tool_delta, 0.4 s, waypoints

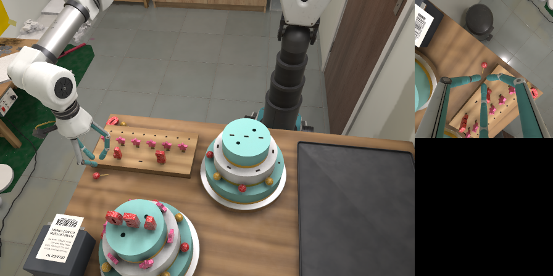R -354 729 494, 0 100 0, 3 0 100, 16, tips 0 -15 199, 12 7 199, -13 7 199. Base. Camera 1638, -3 79 61, 100 4 0

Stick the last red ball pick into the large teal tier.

R501503499500500500501t500500500i500500500m500500500 B500500501
